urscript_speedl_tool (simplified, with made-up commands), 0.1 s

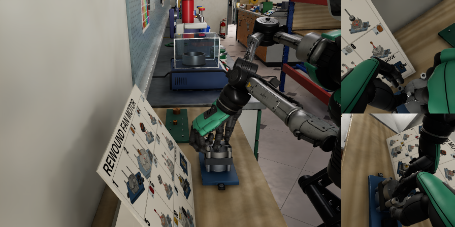R 155 409 793, -15 98 -13, -51 -19 -84, 17, tips 15 30 124, 24 63 125, 5 61 125, -10 40 65, -21 39 59. L 94 410 730, 13 98 15, 99 -13 -4, 18, tips 15 -31 125, 23 -64 125, 6 -64 125, -10 -40 65, -22 -39 59. Base. Camera 1363, -1 39 92, 100 3 0

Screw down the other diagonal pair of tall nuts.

right: speedl(in_tool([-0.004, 0.001, -0.005, 0.01, 0.00, -1.08]), a=5)
right: rq_move(205)
right: set_thumb([0.000, 0.000, 0.000])
right: set_index([0.000, 0.000, 0.000])
right: set_middle([0.000, 0.000, 0.000])
right: set_ring([0.000, 0.000, 0.000])
right: set_little([0.000, 0.000, 0.000])
left: speedl(in_tool([0.003, -0.005, -0.002, 0.01, 0.00, -1.08]), a=5)
left: rq_move(206)
left: set_thumb([0.000, 0.000, 0.000])
left: set_index([0.000, 0.000, 0.000])
left: set_middle([0.000, 0.000, 0.000])
left: set_ring([0.000, 0.000, 0.000])
left: set_little([0.000, 0.000, 0.000])
set_base([0.000, 0.000, 0.00])
